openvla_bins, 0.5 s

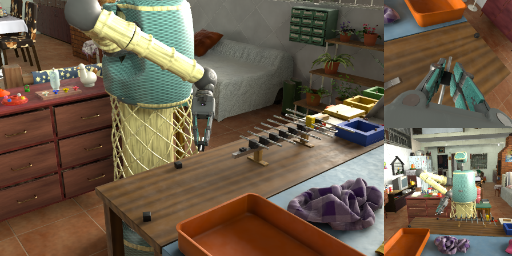R 32 38 1452, -7 93 -35, -99 -4 9, 21. Base. Camera 706, 0 -93 -37

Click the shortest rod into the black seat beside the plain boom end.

185 113 138 129 63 101 21 128 128 128
